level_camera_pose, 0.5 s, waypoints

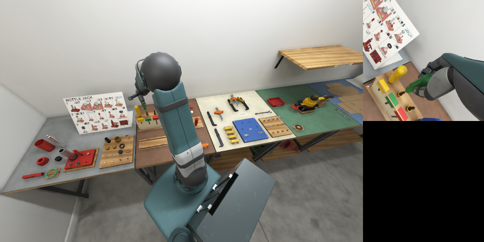R -268 581 620, 0 100 0, -50 0 87, 19, tips 15 30 124, 22 65 125, 4 64 125. Base. Head -46 52. Camera 866, 0 79 62, 100 0 0
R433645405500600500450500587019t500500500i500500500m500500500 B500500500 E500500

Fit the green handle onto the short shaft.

R433651405500600500450500587004t501517495i499490497m500493498 E501500
